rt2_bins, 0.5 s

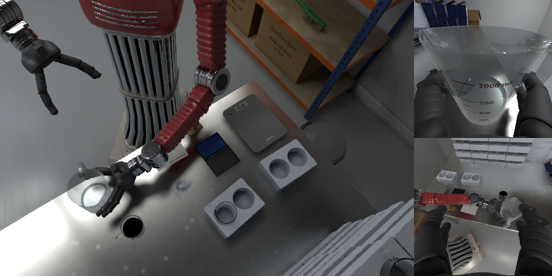R 426 -50 371, 35 66 -66, 86 -51 -5, 126, tips 18 -74 147, 18 74 147, -18 74 147, -18 -74 147. L 615 -19 64, 62 -74 -26, -77 -64 0, 126, tips 18 74 147, 18 -73 147, -18 -73 147, -18 73 147. Camera 863 338 1098, -45 -2 -89, -15 99 5

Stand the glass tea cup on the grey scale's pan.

0 128 128 128 128 128 128 0 128 128 128 128 128 128 128 128 128 128 128 128 119 145 137 140 129 113 0 128 128 128 128 127 128 128 128 128 128 128 128
